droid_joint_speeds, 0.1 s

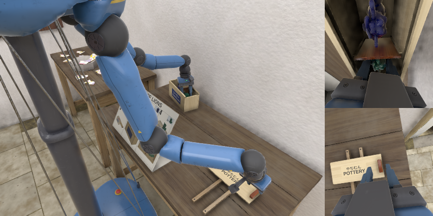R joints 50 13 84 21 -81 -55, 460 -540 91, 44 4 -90, 9 -100 0, 40. L joints -2 40 40 10 -81 68, 645 153 76, -2 -18 -98, 92 -38 5, 45. Torso joints 775. Base. Camera -90 -785 803, 42 71 -57, 85 -52 -2

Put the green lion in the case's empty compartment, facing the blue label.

[0.00, 0.00, -0.02, 0.00, 0.02, -0.01, 0.58, 0.01, 0.00, 0.03, 0.00, -0.02, 0.00, 0.37, 0.000, 0.000, 0.000, 0.00]
